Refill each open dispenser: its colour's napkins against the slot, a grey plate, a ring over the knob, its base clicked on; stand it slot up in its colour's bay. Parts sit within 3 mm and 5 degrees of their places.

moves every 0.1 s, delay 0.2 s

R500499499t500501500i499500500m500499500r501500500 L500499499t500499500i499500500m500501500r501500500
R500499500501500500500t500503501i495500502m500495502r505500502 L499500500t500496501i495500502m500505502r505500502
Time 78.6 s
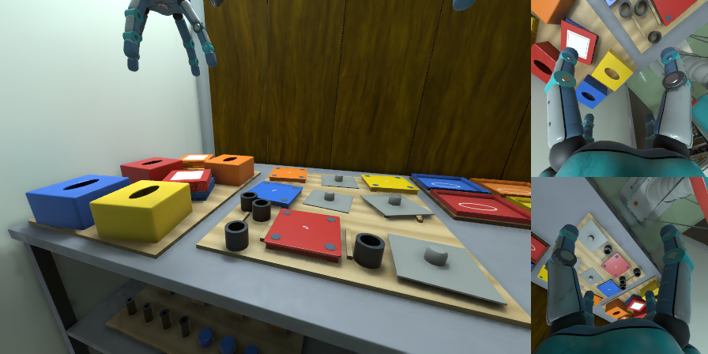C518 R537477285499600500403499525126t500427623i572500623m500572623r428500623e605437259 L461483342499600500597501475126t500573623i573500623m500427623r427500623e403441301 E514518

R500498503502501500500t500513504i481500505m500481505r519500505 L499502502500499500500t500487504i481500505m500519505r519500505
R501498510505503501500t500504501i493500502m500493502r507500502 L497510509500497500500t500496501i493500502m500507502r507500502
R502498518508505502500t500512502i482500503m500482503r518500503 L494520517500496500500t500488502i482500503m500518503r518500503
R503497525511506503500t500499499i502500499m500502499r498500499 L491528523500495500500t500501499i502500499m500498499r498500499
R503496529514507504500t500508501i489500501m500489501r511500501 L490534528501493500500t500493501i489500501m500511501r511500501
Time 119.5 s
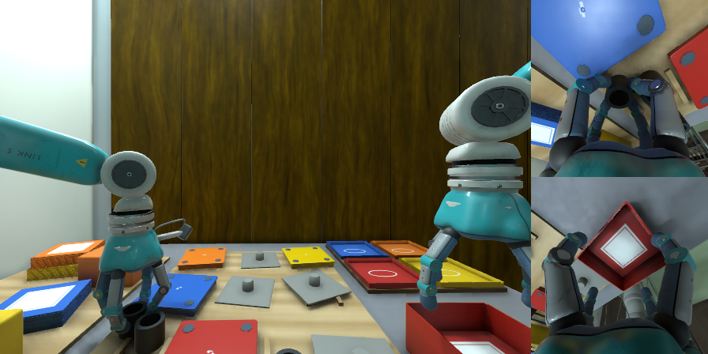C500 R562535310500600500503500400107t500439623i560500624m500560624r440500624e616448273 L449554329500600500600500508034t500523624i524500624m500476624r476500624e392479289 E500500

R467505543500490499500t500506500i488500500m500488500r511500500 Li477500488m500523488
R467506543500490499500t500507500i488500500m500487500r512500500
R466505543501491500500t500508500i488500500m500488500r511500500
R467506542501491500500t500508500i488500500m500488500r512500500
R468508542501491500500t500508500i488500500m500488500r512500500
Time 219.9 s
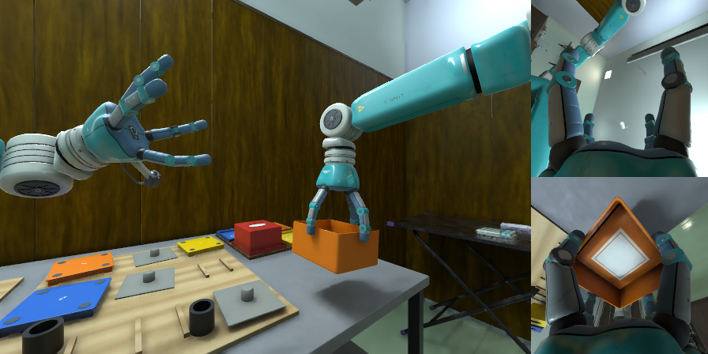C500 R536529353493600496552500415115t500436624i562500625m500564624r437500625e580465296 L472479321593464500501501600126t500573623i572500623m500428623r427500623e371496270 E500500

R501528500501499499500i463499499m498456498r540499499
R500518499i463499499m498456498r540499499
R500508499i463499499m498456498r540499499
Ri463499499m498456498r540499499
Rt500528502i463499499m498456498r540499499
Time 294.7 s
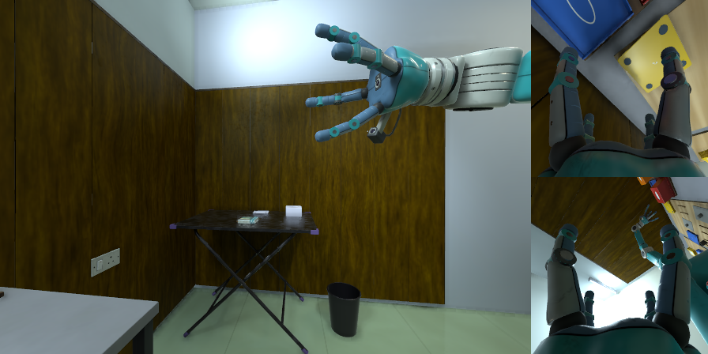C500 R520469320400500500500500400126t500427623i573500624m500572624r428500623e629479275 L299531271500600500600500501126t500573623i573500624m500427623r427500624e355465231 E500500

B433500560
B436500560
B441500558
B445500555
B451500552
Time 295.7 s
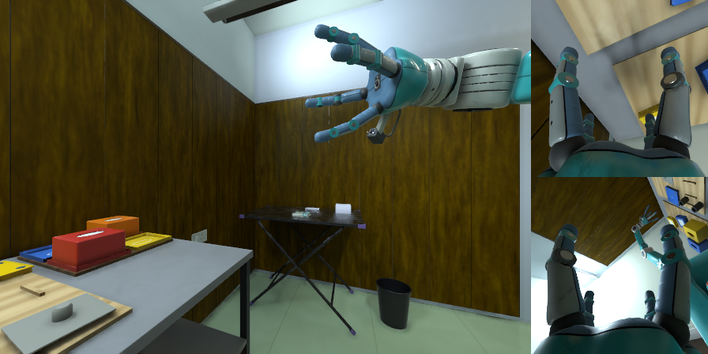C500 R520469320400500500500500400126t500427623i573500624m500572624r428500623e628479273 L299531270500600501600500501126t500573623i573500624m500427623r427500624e355465226 E500500

R500499501
R501500502 L501500504
hold
hold
hold
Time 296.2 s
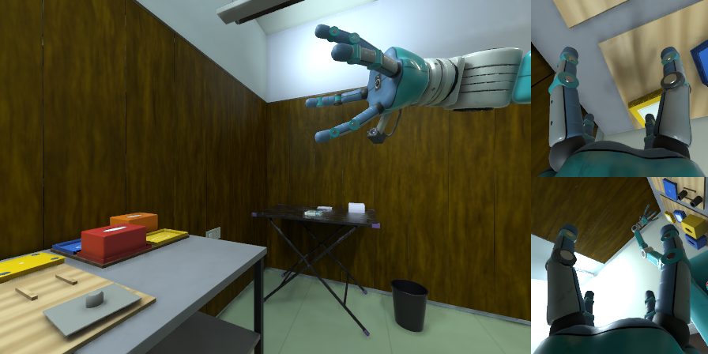C500 R520469320400500500500499400126t500427623i573500624m500572624r428500623e628479272 L299531271500600500600500501126t500573623i573500624m500427623r427500624e355465225 E500500

hold
hold
hold
hold
L500494499500499500500t500496500i497500500m500503500r503500500 B500500500
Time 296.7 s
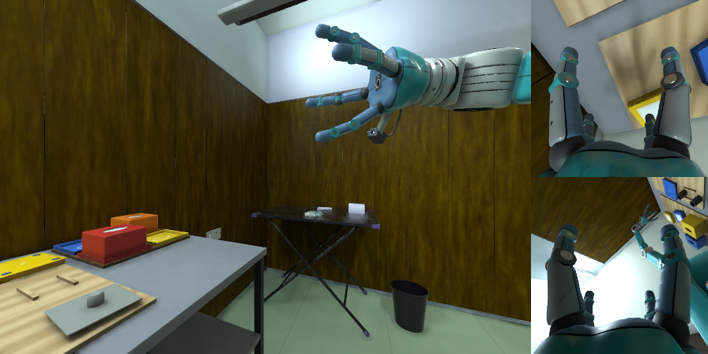C500 R520469320400500500500500400126t500427623i573500624m500572624r428500623e628479272 L299531271500600500600500501126t500573623i573500624m500427623r427500623e355465226 E500500

L499489496500497500500t500493502i490500503m500510503r510500503
L498485490500492500500t500497499i497500499m500502499r503500499
L498486487500488500500t500492502i487500503m500512503r512500503
L497493484500484500500t500502499i503500498m500497498r497500498
L496501480500482499500
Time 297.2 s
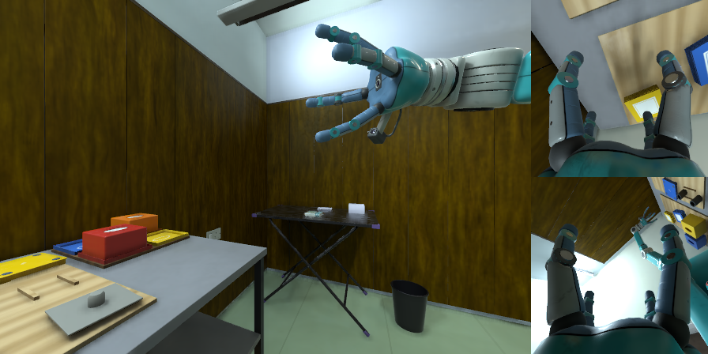C500 R520469320400500500500500400126t500427623i573500624m500572624r428500623e628479272 L298527269499600500600500509121t500568624i567500625m500433625r433500625e355464225 E500500

L496506479500482499500
L496506480500482500500
L496506480500481500500
L496506480500481500500
L496507480500481500500
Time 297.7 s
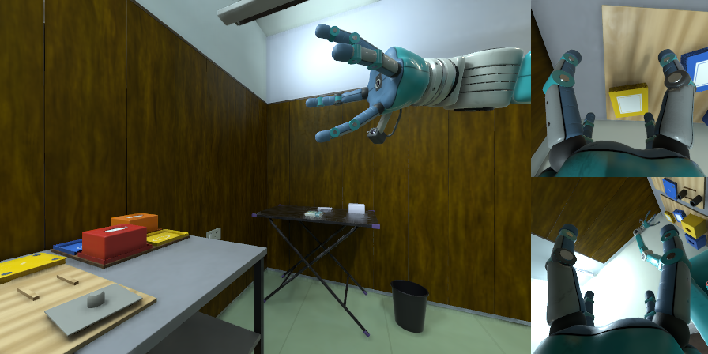C500 R520469320400500500500500400126t500427623i573500624m500572624r428500623e628479272 L296528258500600500591500542126t500570623i569500623m500431623r431500623e356461220 E500500

L496507480500481500500
L496506480500481500500
L496506480500481499500
L496506480500482499500
L496506480500482500500
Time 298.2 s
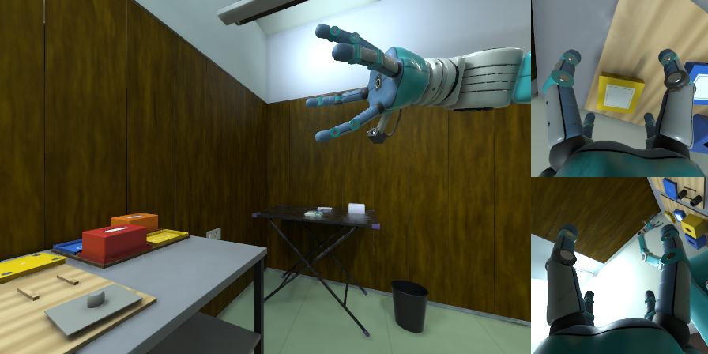C500 R520469320400500500500500400126t500427623i573500624m500572624r428500623e628479272 L294533248500600500570500572126t500570623i569500623m500430623r430500623e357459217 E500500

L496506480500481500500
L496507480500481500500
L496509480500482500500
L496512481500483500500
L497518485500485500500
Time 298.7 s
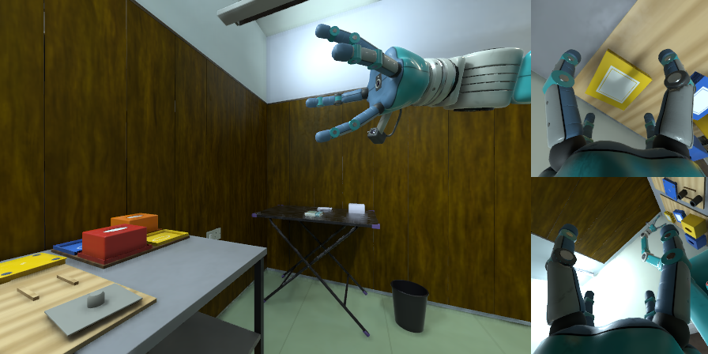C500 R520469320400500500500500400126t500427623i573500624m500572624r428500623e628479272 L292537237500600500540500592126t500570623i569500623m500430623r430500623e357458215 E500500

L498523489500489500500
L498518494500494500500
L499510497
hold
hold
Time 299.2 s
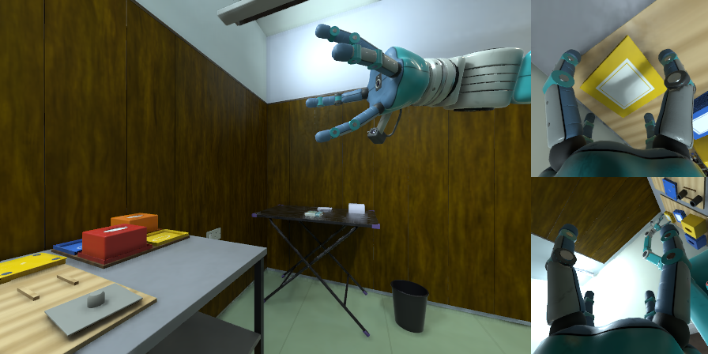C500 R520469320400500500500500400126t500427623i573500624m500572624r428500623e628479272 L291547231500600500520500598126t500570623i569500623m500430623r430500623e355462217 E500500

hold
hold
hold
L501499500
hold
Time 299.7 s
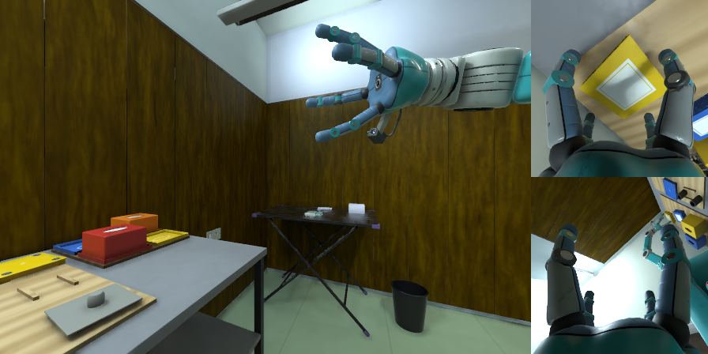C500 R520469320400500500500500400126t500427623i573500624m500572624r428500623e628479272 L291547230500600500520500598126t500570623i569500623m500430623r430500623e355463217 E500500

L500499500
hold
L500499500
hold
L501500500500502500500
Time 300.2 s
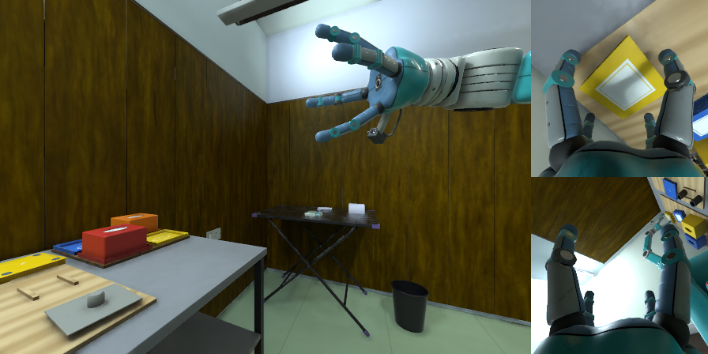C500 R520469320400500500500500400126t500427623i573500624m500572624r428500623e628479272 L291547231500600500520500598126t500570623i569500623m500430623r430500623e355463217 E500500

L503501500499504500500
L505505500499507500500
L506508500499509500500
L505510500499506500500
L503511500500503500500
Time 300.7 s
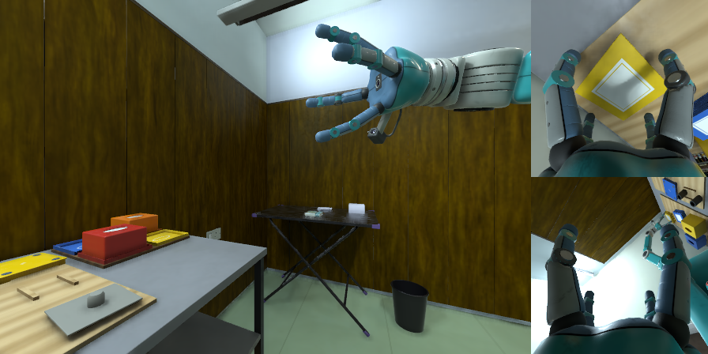C500 R520469320400500500500500400126t500427623i573500624m500572624r428500623e628479272 L293550231500600499530501595126t500570623i569500623m500430623r430500623e355462217 E500500

L501508499500501500500
L500504499
hold
hold
Lt500496500i496500500m500505500r504500500
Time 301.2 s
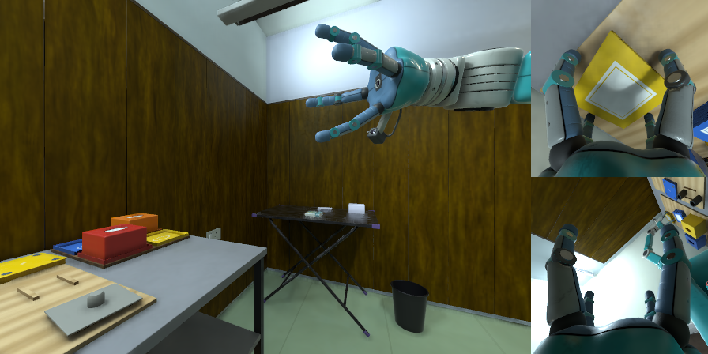C500 R520469320400500500500500400126t500427623i573500624m500572624r428500623e628479272 L293554231500600498532501595126t500570623i569500623m500430623r430500623e355464218 E500500

Lt500488500i488500500m500512500r512500500
Lt500488500m500512500r512500500
Lt500491500i490500500m500510500r510500500
Lt500494500i496500500m500505500r504500500
Lt500502501i495500501m500506501r506500501
Lt500498501i487500501m500513501r514500501
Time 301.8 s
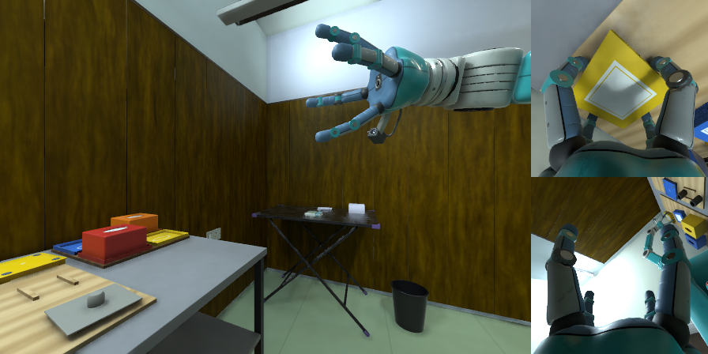C500 R520469320400500500500500400126t500427623i573500624m500572624r428500623e628479272 L293553231500600499532501595105t500559623i559500623m500441623r441500623e355464218 E500500

Lt500493502i480500501m500520501r520500501
Lt500491502i482500501m500518501r519500501
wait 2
R497498499499500500500t500503501i497500501m500497501r503500501 L500494500r516501500
R493498499497500500500t500507502i491500503m500491503r509500503 L502487501i485501500r515501500
R488497499495500500500t500502501i498500501m500498501r502500501 L508475503500500498500i485501500r515501500
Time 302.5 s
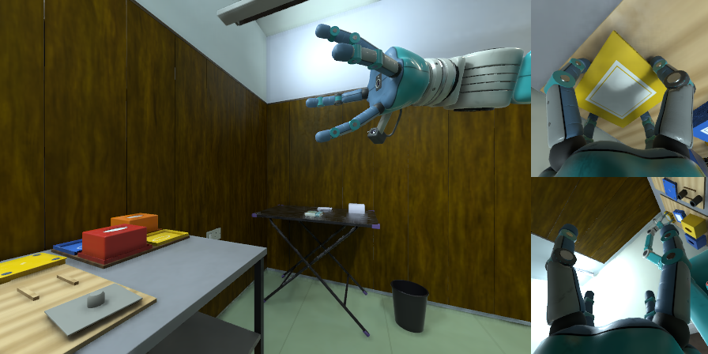C500 R520469320400500500500499400126t500427623i572500624m500572624r428500623e628479272 L293553231500600499532501595103t500560625i556500624m500443624r444500624e355464218 E500500

R484496499493500500500t500505502i492500502m500492502r508500502 L517466507500499496500
R486496498495500500500t500499499i502500498m500502498r497500498 L529467512500499493500
R491497499497501500500t500502500i498500500m500498500r502500500 L540473517500499491500i486501500m500518500r515501500e511478483
R496498499498500500500t500506501i492500502m500492502r508500502 L545478519500499490500i486501500r515501500
Rt500500499i500500499m500500499r500500499 L547480520500498489500t500492500i486501500r515501500
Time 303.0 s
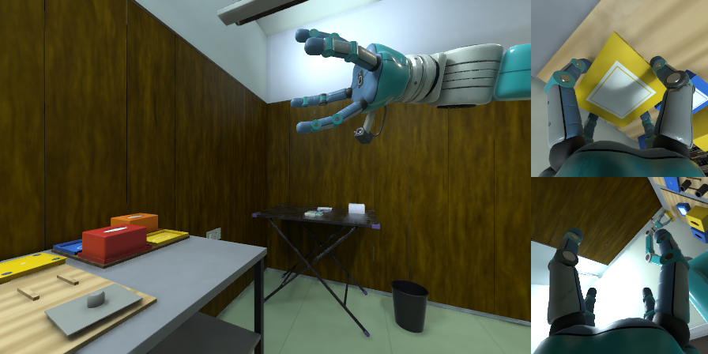C500 R514468320400500500500490400120t500432625i566500625m500566625r434500625e625477276 L303539235507600498531499595103t500559625i555500624m500443624r445500624e359454213 E500500

Rt500497499i505500498m500505498r496500498 L548481520499498488500i486502500r515502500
Rt500495498 L548482521500499488500i486502500r515502500
Ri505500498r495500498 L547482520500499489500i486502500r515502500
L547482520500498489500i486502500r515502500
L548482520500498489500i486502500r515502500
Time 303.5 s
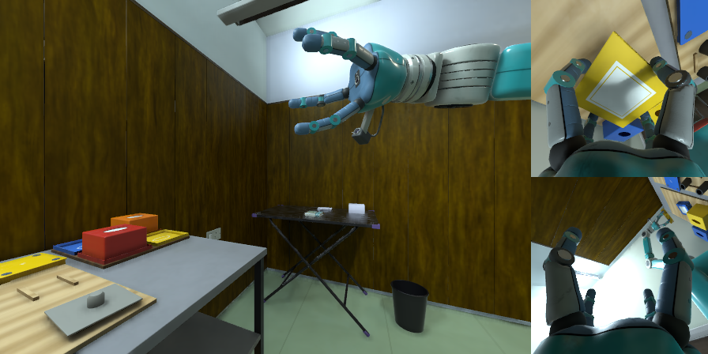C500 R513468320400500500500489401124t500431624i569500624m500568624r432500624e624477276 L330529247527596498528494596102t500559624i555500624m500444624r445500624e364446206 E500500

L547482520500499489500i486502500r515502500
L547481520499499488500i486502500r515502500
L547481521499498488500i486503500r515503500
L547482521500498489500i486503500r515503500
L547482520500499489500i486503500r514503500
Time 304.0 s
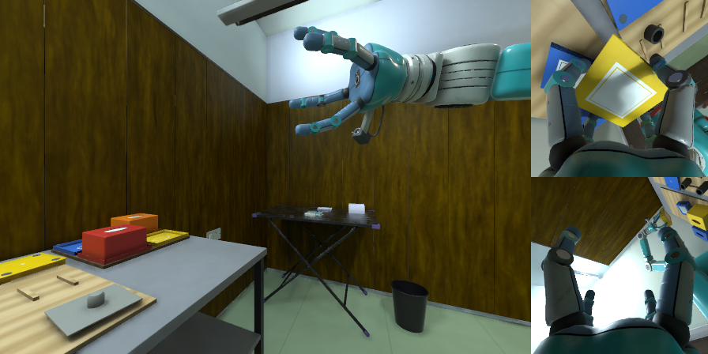C500 R513468320400500500500489401126t500430623i569500623m500570623r431500623e624477276 L359519260548588498522490597101t500559624i555500624m500444623r445500624e368441204 E500500

L547482519499499489500i486503500r514503500
L547482520499499489500i486503500r514503500
L546482520500499489500i486503500r514503500
L547482520500498489500i486503500r514503500
L547482520499498489500i486504500r514504500
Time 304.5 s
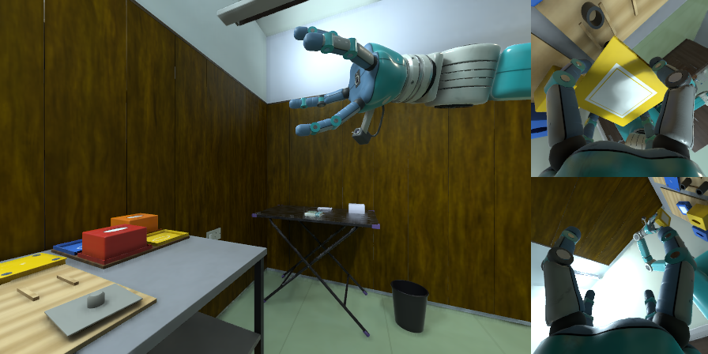C500 R513468320400500500500489401126t500430623i569500623m500570623r431500623e624477276 L383510270563578498518487597101t500558624i555500624m500444623r445500624e367442205 E500500

L547483520499499489500i486504500r514504500
L547483520499499489500i486504500m500516500r514504500
L547482520499499489500i486504500r514504500
L547482520499499488500i486504500r514504500
L547482520499499488500t500493501i486504500r514504500
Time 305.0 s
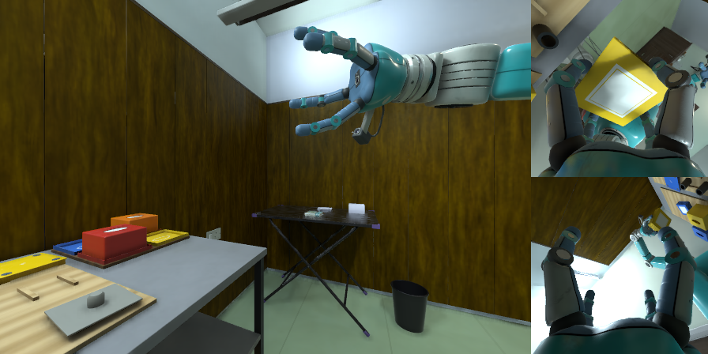C500 R513468320400500500500489401126t500430623i569500623m500570623r431500623e624477276 L409501281577563499513486598100t500558624i555500624m500445623r446500624e363447211 E500500

L547482520499499489500i486504500r514504500
L547482520499499489500i486504500r514504500
L547482520499498489500i486504500r514504500
L547482520499498489500t500493501i486504501m500515501r514504501e499528541
L547482520499499489500i486504501r514504501e504527545
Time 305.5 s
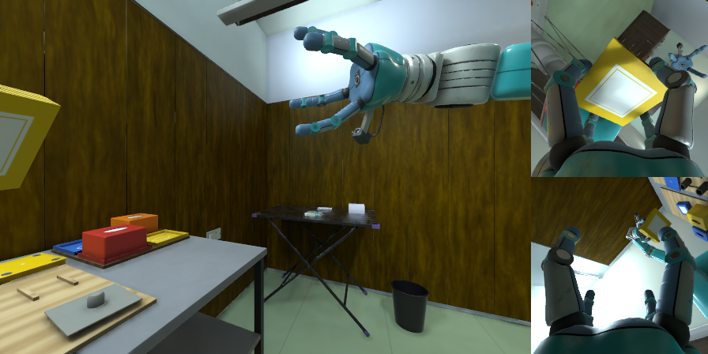C500 R513468320400500500500489401126t500430623i569500623m500570623r431500623e624477276 L436491293589545499508486599100t500558624i554500624m500445623r446500624e356461227 E500500

L548482520499499489500i486504501r514504501e509525547
L547483520499499489500i486504500r514504500
L547483520499499490500i486504500r514504500
L547482520499499490500i486504500r514504500
L547482520499499489500t500492501i487505500r513505500
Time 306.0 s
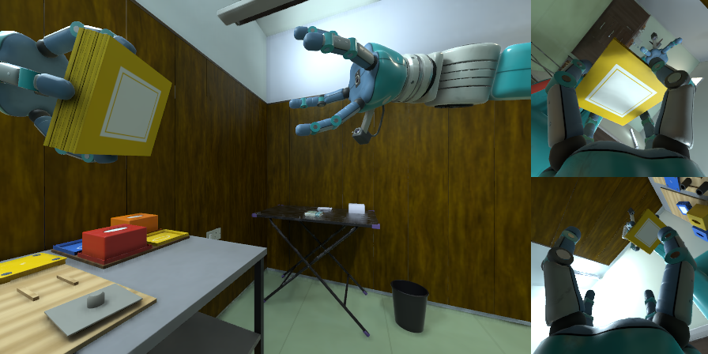C500 R513468320400500500500489401126t500430623i569500623m500570623r431500623e624477276 L465481306597525499504488599100t500558625i554500624m500445624r446500624e362478257 E500500

L547483520499499489500i487505500r513505500
L546483519499499489500i486505500r513505500
L544483518499500490500i486505500r514505500
L538485516499500491500i486505500r514505500
L525490510499499494500i486505500r514505500
